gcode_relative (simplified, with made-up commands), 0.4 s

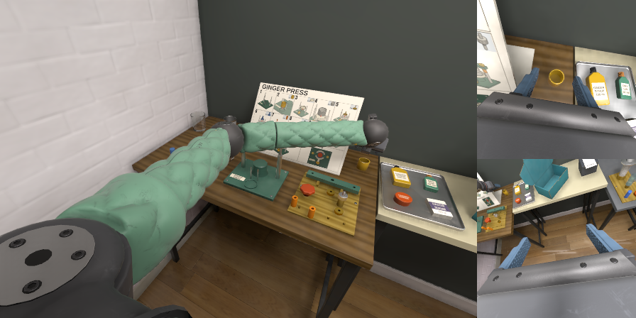R 464 -552 416, 74 20 -65, 21 -98 -6, 110. L 1073 155 117, 73 8 -68, 11 -99 0, 67. Base. Head 41 35. Camera 128 53 616, 62 54 -58, 65 -76 -1

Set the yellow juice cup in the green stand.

T1 G91 G1 X0.0 Y0.5 Z0.2
T2 G91 G1 X12.8 Y-3.9 Z-40.0 A0.1 B0.9 C4.0 S67.0
